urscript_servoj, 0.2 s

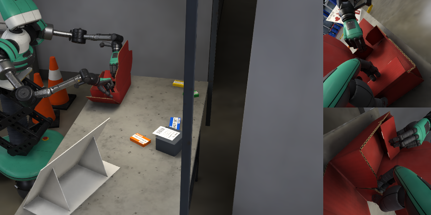R joints 66 34 -42 84 71 -60 -70, 681 -127 832, 58 -3 -82, 6 100 0, 0, tips 13 40 123, 22 51 124, 5 52 124, -10 43 56, -22 42 51. L joints 85 28 -56 64 94 -77 -67, 652 97 854, 19 -3 -98, 3 100 -3, 47, tips 15 -15 125, 23 -78 125, 6 -76 125, -10 -40 66, -21 -39 59. Torso joints 153. Base. Camera 1365 -2208 2071, -16 84 -52, 98 18 0
servoj([1.1462, 0.5922, -0.7307, 1.4577, 1.2415, -1.0495, -1.2256]) # right
rq_move(255) # right
set_thumb([0.013, 0.040, 0.123]) # right
set_index([0.022, 0.051, 0.124]) # right
set_middle([0.005, 0.052, 0.124]) # right
set_ring([-0.010, 0.043, 0.056]) # right
set_little([-0.022, 0.042, 0.051]) # right
servoj([1.4749, 0.4835, -0.9821, 1.1141, 1.6342, -1.3422, -1.1743]) # left
rq_move(131) # left
set_thumb([0.015, -0.015, 0.125]) # left
set_index([0.023, -0.078, 0.125]) # left
set_middle([0.006, -0.076, 0.125]) # left
set_ring([-0.010, -0.040, 0.066]) # left
set_little([-0.021, -0.039, 0.059]) # left
set_torso([0.153])
set_base([0.000, 0.000, 0.0000])

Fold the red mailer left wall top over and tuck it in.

servoj([1.1515, 0.5789, -0.7380, 1.4237, 1.2432, -1.0547, -1.2356]) # right
set_thumb([0.022, 0.077, 0.103]) # right
set_index([0.019, 0.036, 0.116]) # right
set_middle([0.005, 0.034, 0.115]) # right
set_ring([-0.010, 0.044, 0.056]) # right
servoj([1.4681, 0.4777, -0.9938, 1.0842, 1.6192, -1.3415, -1.1925]) # left
rq_move(172) # left
set_index([0.024, -0.074, 0.126]) # left
set_middle([0.006, -0.071, 0.125]) # left
set_ring([-0.011, -0.040, 0.066]) # left
set_little([-0.021, -0.040, 0.060]) # left
set_torso([0.152])
